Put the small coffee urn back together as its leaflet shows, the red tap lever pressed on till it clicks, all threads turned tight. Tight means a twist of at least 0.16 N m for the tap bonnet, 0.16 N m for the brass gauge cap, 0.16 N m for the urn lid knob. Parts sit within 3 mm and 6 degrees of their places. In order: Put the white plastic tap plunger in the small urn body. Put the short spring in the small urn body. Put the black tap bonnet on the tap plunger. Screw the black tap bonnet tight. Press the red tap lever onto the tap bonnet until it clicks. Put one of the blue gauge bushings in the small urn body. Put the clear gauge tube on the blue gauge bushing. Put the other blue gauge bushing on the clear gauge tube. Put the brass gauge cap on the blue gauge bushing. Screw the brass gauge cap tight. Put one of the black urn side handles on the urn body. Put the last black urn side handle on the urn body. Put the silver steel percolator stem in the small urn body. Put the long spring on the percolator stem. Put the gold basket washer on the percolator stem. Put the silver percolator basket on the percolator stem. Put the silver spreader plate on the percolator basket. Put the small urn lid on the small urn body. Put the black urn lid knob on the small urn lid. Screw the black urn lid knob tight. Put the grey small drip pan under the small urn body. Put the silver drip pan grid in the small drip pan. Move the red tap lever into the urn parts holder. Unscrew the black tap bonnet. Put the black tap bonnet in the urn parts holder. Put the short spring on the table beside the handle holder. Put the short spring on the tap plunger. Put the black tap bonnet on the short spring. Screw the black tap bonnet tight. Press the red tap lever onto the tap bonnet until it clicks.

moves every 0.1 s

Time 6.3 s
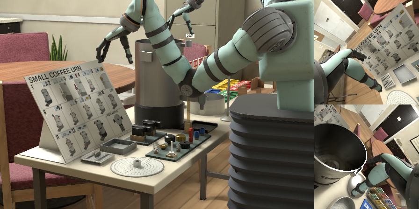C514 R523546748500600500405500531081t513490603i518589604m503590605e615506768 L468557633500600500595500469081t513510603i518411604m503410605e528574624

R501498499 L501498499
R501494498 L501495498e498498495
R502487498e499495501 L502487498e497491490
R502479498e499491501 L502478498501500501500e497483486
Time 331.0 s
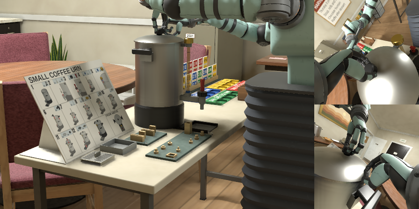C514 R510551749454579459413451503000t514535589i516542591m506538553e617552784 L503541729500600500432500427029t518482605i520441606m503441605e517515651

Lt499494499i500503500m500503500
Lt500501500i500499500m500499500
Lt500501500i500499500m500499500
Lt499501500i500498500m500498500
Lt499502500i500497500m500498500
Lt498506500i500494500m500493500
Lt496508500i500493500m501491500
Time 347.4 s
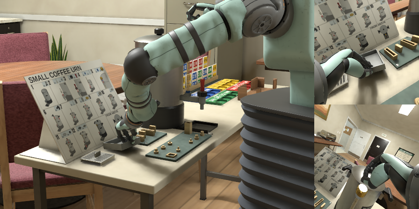C514 R532535709443579477419451533000t514533589i516543591m506537557e642543710 L478625641521590539588500453000t512468604i520458605m506456605e491547549

L538469508501499502500t502489496i498507497m499505497
L545472509501499502500t502489496i497508497
L547475511501499502500
L548479514502499502500e507517513
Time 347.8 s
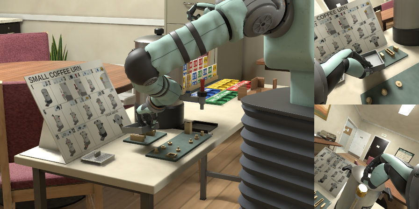C514 R532535709443579477419451533000t514533589i516543591m506537557e642543710 L497613645517590541589504455000t512468604i520458606m505456604e492549549

L548484517502499503500e510523520
L549488519502498503500e515529525
L549492521502498503500e521532529
L548496523502498504500e526533532
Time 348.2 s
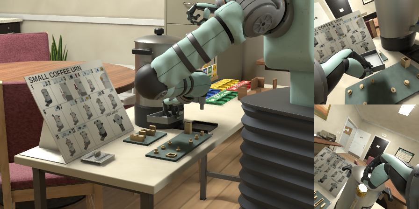C514 R532535709443579477419451533000t514533589i516543591m506537557e642543710 L518608654512589544590509457000t512468604i520459605m505456604e499561559

L547500524502498504500e531533535
L546505526502498503500e534530536
L545507527502498503500e537525536
L544508527502498504500e540520535
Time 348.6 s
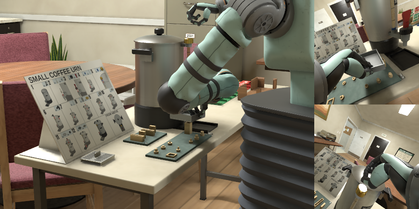C514 R532535709443579477419451533000t514533589i516543591m506537557e642543710 L538610665506588546591515460000t512468604i520459605m505456604e514574575

L545509527502498504500e541515534
L545509527503498503500e541511534
L544508527503498503500e542506533
L543508527502499504500e543501533
